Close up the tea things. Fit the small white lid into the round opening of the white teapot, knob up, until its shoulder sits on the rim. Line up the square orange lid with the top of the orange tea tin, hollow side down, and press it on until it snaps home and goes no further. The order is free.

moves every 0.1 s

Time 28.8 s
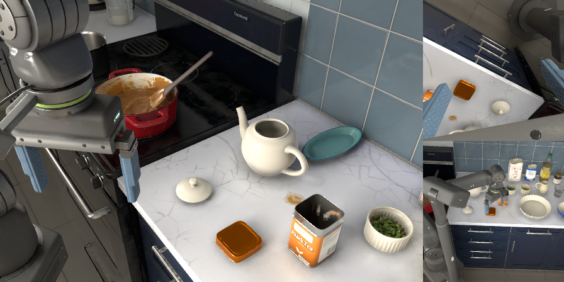C537 R459590338500600500401500516110

R500500500500500500460
R501503503500500500460
R503507509500500500460
R506515518
R510523528
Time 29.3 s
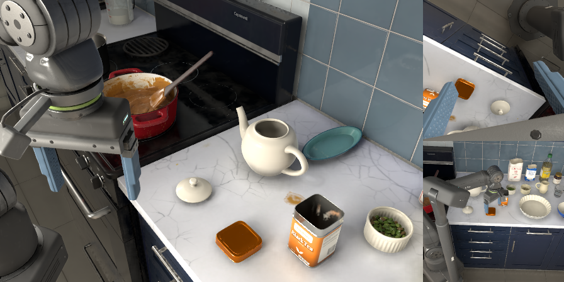C537 R461594344500600500401500516083

R512529536500500500460
R513531539500500500478
R514533541
R515534541
R515533541
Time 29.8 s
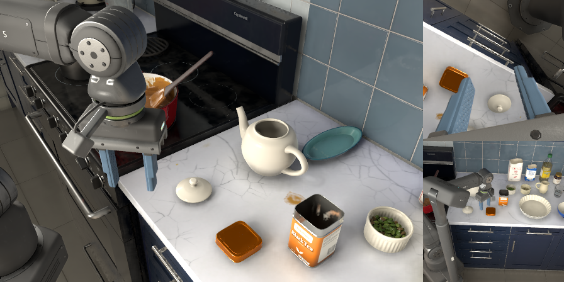C537 R468611364500600499401500516050

R515533541
R515534542
R514534542
R515534542
R515533541
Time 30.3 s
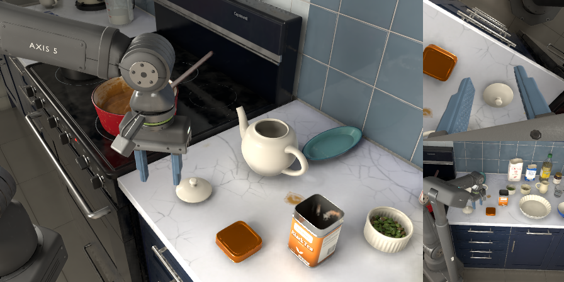C537 R476629386500600499401500516050

R515534542
R514533542
R515533542
R516533542
R515532541
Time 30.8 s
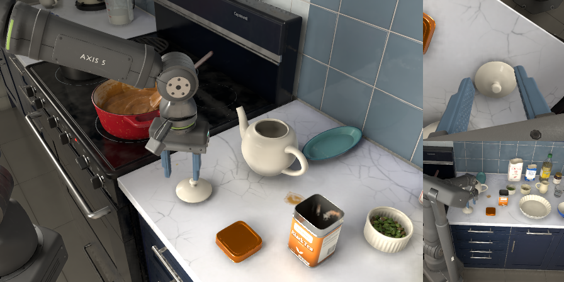C537 R483646408500600499401500516050

R514529538
R512524531
R508516521
R504508512
hold
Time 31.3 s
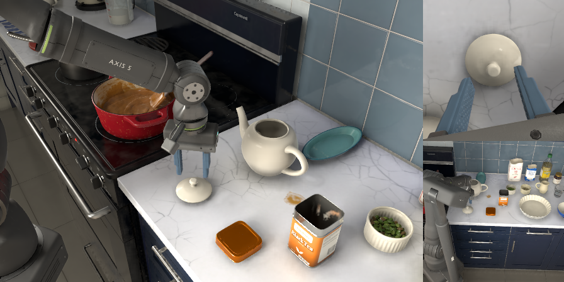C537 R488655420500600499401500516050

hold
hold
R500504500500500500487
R500508500
R500514500
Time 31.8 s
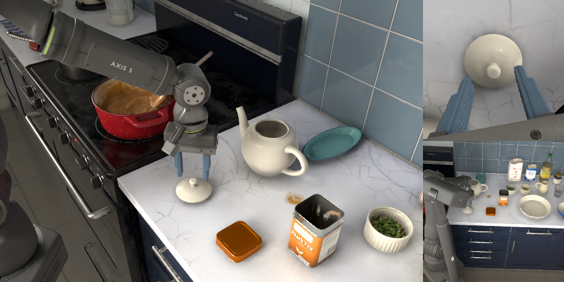C537 R488658420500600500401500516049

R500517500
R500516500
R500511500
R500506500
hold
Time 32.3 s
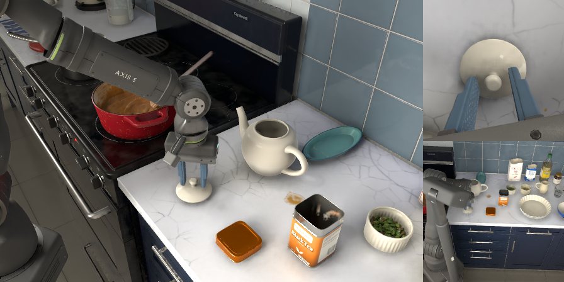C537 R488664420500600500401500516037

hold
R500499500500500500475
hold
hold
hold
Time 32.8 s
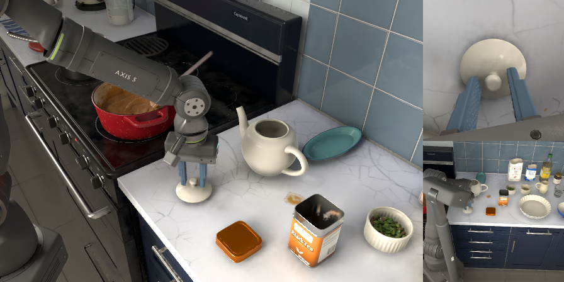C537 R488664420500600500401500516023

hold
hold
hold
hold
R501494500500500500490
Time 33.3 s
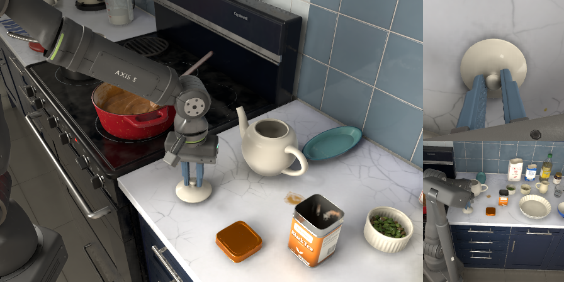C537 R488663420500600500401500516019

R503485501
R507472504
R511461506
R518455510
R525456513
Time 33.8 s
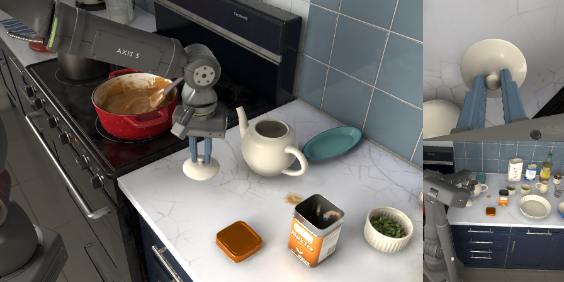C537 R494646424500600500401500516019

R531459516
R536462518
R539471520
R542476522
R545483524
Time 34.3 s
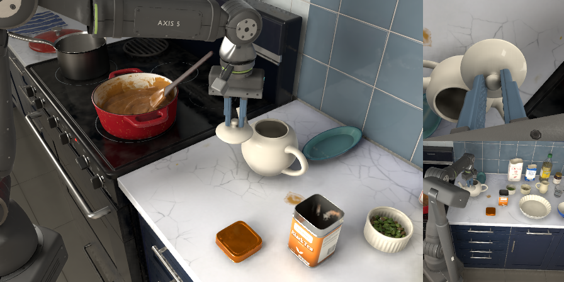C537 R514629434499600499401500516019

R546490524
R546498523
R540504521
R529507515
R518507510
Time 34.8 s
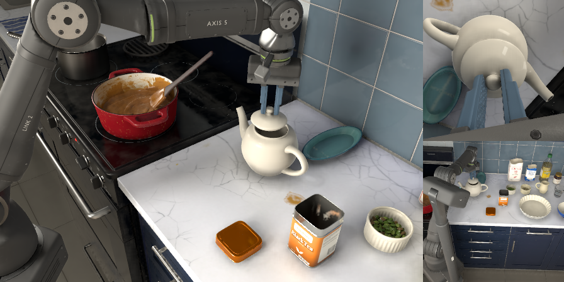C537 R532629444499600499401499516019

R508504504
hold
R500499500
hold
R500500500
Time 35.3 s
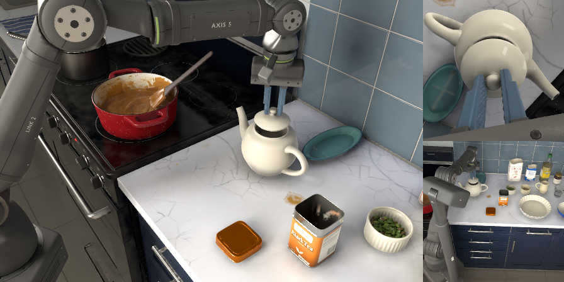C537 R535630445500600500401500516019

R500504500
R500508500
R500511500
R500512500
R500510500
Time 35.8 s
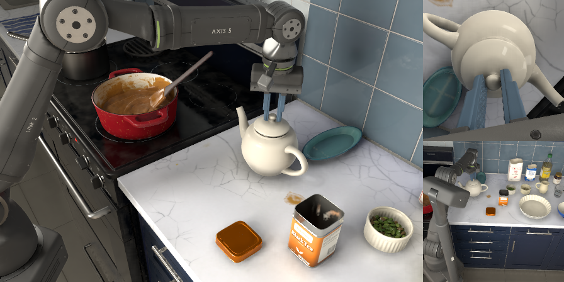C537 R535635445500600500401500516019

R500507500
R500504500
hold
hold
R500500500
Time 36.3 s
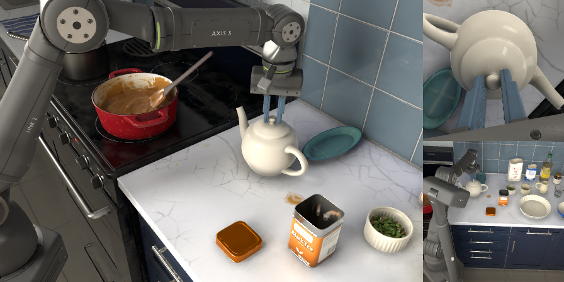C537 R535636445500600500401500516019

hold
hold
hold
hold
hold
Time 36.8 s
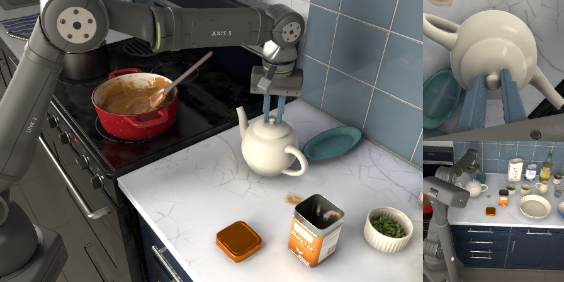C537 R535636445500600500401500516019

hold
hold
hold
hold
hold
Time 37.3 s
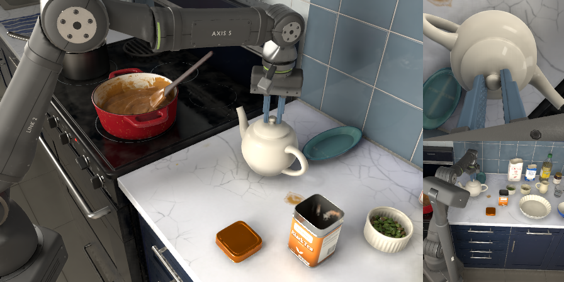C537 R535636445500600500401500516019

hold
R500500500500500500518
hold
hold
hold
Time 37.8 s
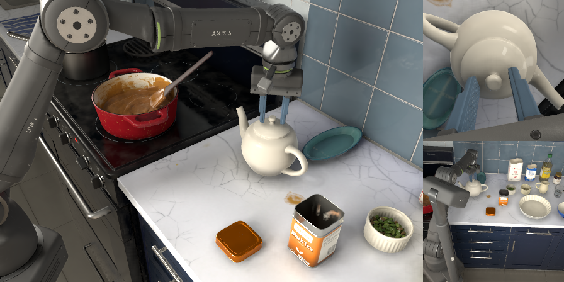C537 R535636445500600500401500516037

hold
hold
R499497498500500500540
R498493495500500500540
R495488486500500500540
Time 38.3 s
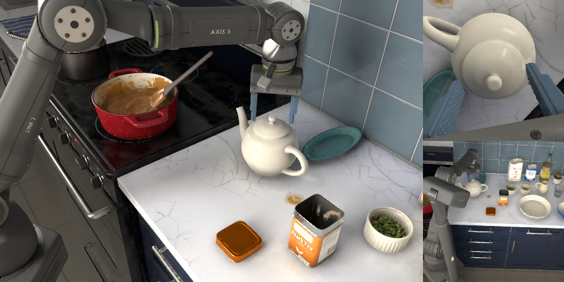C537 R534634444500600500401500516086

R491488477500500500534
R488493467500502500500
R486502461500504500500
R485510458500508500500
R485515459500512500500
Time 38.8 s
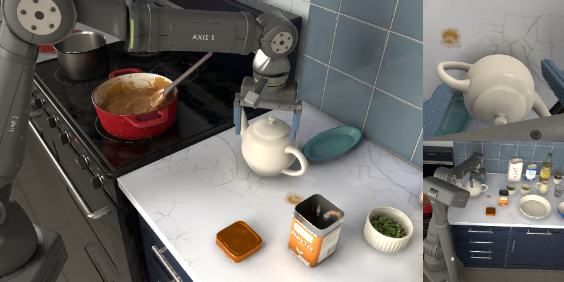C537 R527635425500600500403500524110

R486518461500515500500
R486519461500516500500
R487521462499517500500
R487522462499519500500
R487523463500519500500
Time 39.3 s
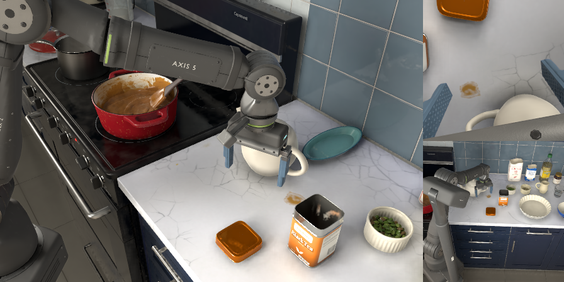C537 R520646405500600500415500553110

R486524463500519500500
R486524463500518500500
R487524464500517500500
R489522468500515500500
R490519473500514501500
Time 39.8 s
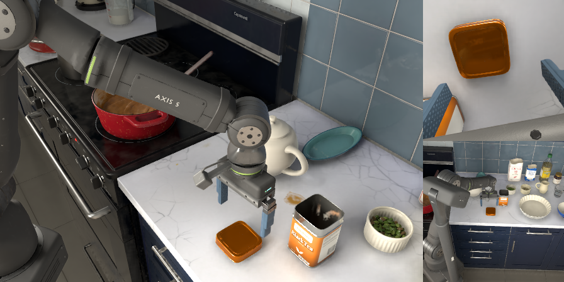C537 R514658387500600500435500576110

R493513481499510501500
R496508488499506500500
R498504495
R499501498
hold
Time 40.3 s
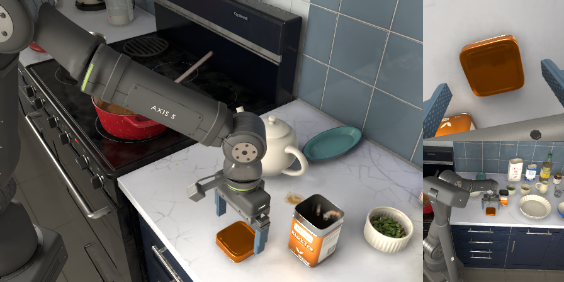C537 R512661382500600500442500581110

hold
R500504500500500500490
R500509500
R500515500
R500519500
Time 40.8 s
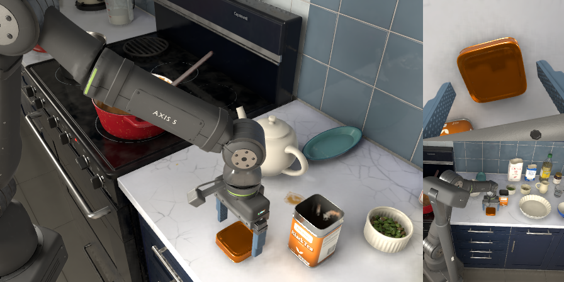C537 R512665382500600500442500581100

R500517500
R500512500
R500506500
hold
hold
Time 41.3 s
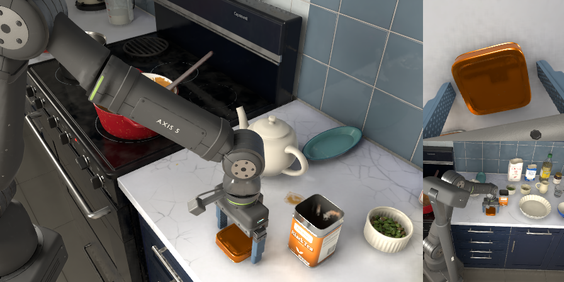C537 R512670382500600500442500581100

R500500500500500500468
hold
hold
hold
hold
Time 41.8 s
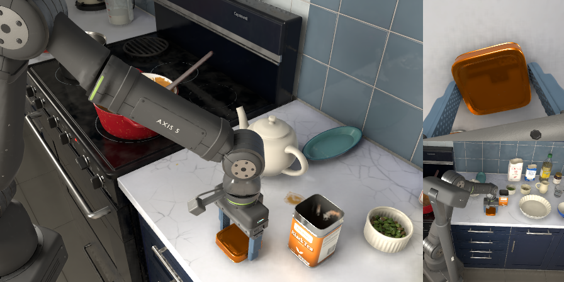C537 R512670382500600500442500581081

hold
hold
hold
R500493500
R501486500
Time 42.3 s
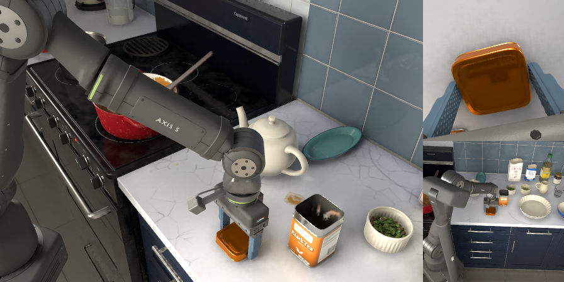C537 R512668382500600500442500581081

R502474500
R503464500
R506455499
R510452499
R515452498
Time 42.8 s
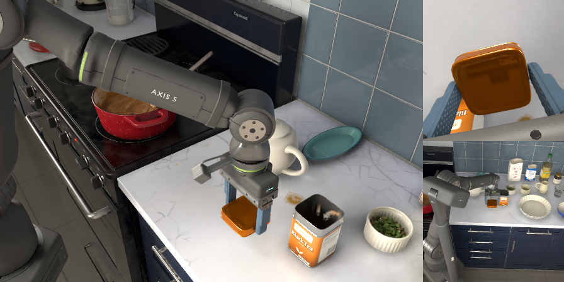C537 R515647382500600500442500581081

R522454498
R530462497
R538469496
R545481495
R548495495
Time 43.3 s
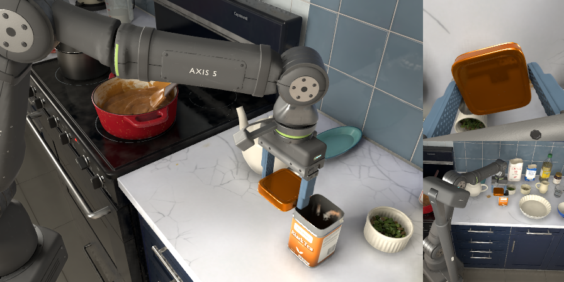C537 R534631380499600500442500581081

R545508495
R538515495
R526515497
R516512499
R507507500
